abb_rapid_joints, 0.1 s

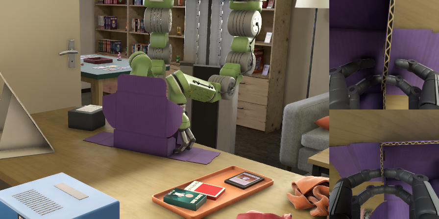R joints -11 -19 45 97 128 128 58, 489 -141 821, 37 -3 -93, 9 100 1, 0, tips 18 -9 130, 18 5 130, -18 5 129, -18 -5 130. L joints -16 4 44 59 130 134 52, 530 72 761, 3 0 -100, 8 100 0, 35, tips 19 26 130, 18 -25 130, -18 -6 132, -18 8 132. Torso joints 625. Base. Camera 1928 592 1283, -90 -36 -24, -38 92 2
T_ROB_R: MoveAbsJ [-11.2,-19.4,45.2,97.4,128.5,128.1,58.3], vmax, fine, tool0;
T_ROB_R: g_MoveTo 0.0;
T_ROB_R: Set_thumb [18.1,-9.1,130.0];
T_ROB_R: Set_index [18.4,4.8,130.1];
T_ROB_R: Set_middle [-18.4,5.4,129.3];
T_ROB_R: Set_ring [-18.4,-4.7,129.6];
T_ROB_L: MoveAbsJ [-15.8,3.9,43.7,59.4,130.3,133.6,51.8], vmax, fine, tool0;
T_ROB_L: g_MoveTo 34.5;
T_ROB_L: Set_thumb [18.8,25.7,130.2];
T_ROB_L: Set_index [18.4,-24.8,130.2];
T_ROB_L: Set_middle [-18.4,-6.1,131.9];
T_ROB_L: Set_ring [-18.4,7.9,132.0];
Set_torso [624.6];
Set_base [0.0,0.0,0.0];

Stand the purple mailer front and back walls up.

T_ROB_R: MoveAbsJ [-10.5,-16.0,42.1,94.8,131.1,124.0,60.2], vmax, fine, tool0;
T_ROB_R: Set_thumb [18.8,6.1,118.2];
T_ROB_R: Set_index [18.4,-21.1,109.4];
T_ROB_R: Set_middle [-18.4,-17.7,111.8];
T_ROB_R: Set_ring [-18.4,18.9,111.1];
T_ROB_L: MoveAbsJ [-15.7,5.3,41.6,57.7,131.3,132.4,52.4], vmax, fine, tool0;
T_ROB_L: g_MoveTo 36.3;
T_ROB_L: Set_thumb [18.8,25.7,130.3];
T_ROB_L: Set_index [18.4,-26.3,130.7];
T_ROB_L: Set_middle [-18.4,3.6,130.4];
T_ROB_L: Set_ring [-18.4,-2.2,130.6];
Set_torso [623.4];
